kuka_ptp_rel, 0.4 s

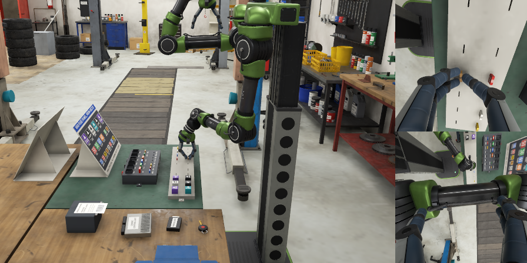R joints 0 78 130 0 111 0, 258 -224 1500, 0 0 -100, 100 0 0, 126, tips 0 -75 146, 12 74 147, -12 74 147. L joints -57 1 92 -32 -73 -119, 350 -107 820, -6 0 -100, 100 0 -6, 2, tips 0 10 146, 12 -10 147, -12 -9 147. Torso joints 701. Base. Camera 358 1816 1647, -3 -94 -33, -100 2 2

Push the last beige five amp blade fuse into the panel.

R: PTP_REL {A1 0.00, A2 -0.03, A3 -0.04, A4 0.00, A5 0.06, A6 0.00}
L: PTP_REL {A1 9.02, A2 0.82, A3 4.63, A4 4.02, A5 -0.33, A6 -10.89}
L: GRIP(0.0)
L: SET_thumb({thumb_x 0.0, thumb_y -13.1, thumb_z -6.5})
L: SET_index({index_x 0.0, index_y 5.3, index_z -3.7})
L: SET_middle({middle_x 0.0, middle_y 9.6, middle_z -4.6})
